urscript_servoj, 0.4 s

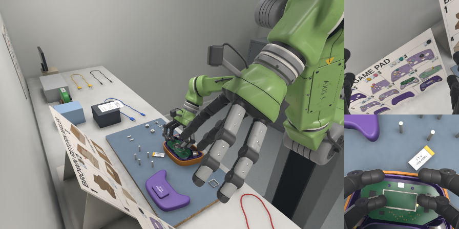R joints -10 -50 83 62 31 -75 92, 491 -82 69, 47 24 -85, 46 -89 0, 38, tips 18 -27 132, 18 27 132, -18 27 131, -18 -27 131. L joints 23 7 59 92 119 160 168, 553 361 401, 64 12 -76, -16 -94 -29, 126, tips 18 74 147, 18 -74 147, -18 -74 147, -18 74 147. Torso joints 762. Base. Camera 654 596 622, -19 -84 -51, -98 22 0
servoj([-0.1821, -0.8792, 1.4401, 1.0784, 0.5372, -1.3061, 1.6061]) # right
rq_move(178) # right
set_thumb([0.018, -0.027, 0.132]) # right
set_index([0.018, 0.027, 0.132]) # right
set_middle([-0.018, 0.027, 0.131]) # right
set_ring([-0.018, -0.027, 0.131]) # right
servoj([0.4011, 0.1154, 1.0307, 1.6002, 2.0704, 2.7869, 2.9370]) # left
rq_move(0) # left
set_thumb([0.018, 0.074, 0.147]) # left
set_index([0.018, -0.074, 0.147]) # left
set_middle([-0.018, -0.074, 0.147]) # left
set_ring([-0.018, 0.074, 0.147]) # left
set_torso([0.762])
set_base([0.000, 0.000, 0.0000])

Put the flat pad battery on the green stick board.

servoj([-0.0715, -0.4780, 1.4111, 0.7348, 0.8819, -1.7685, 1.0717]) # right
rq_move(191) # right
set_thumb([0.018, -0.023, 0.131]) # right
set_index([0.018, 0.024, 0.130]) # right
set_middle([-0.018, 0.023, 0.130]) # right
set_ring([-0.018, -0.023, 0.130]) # right
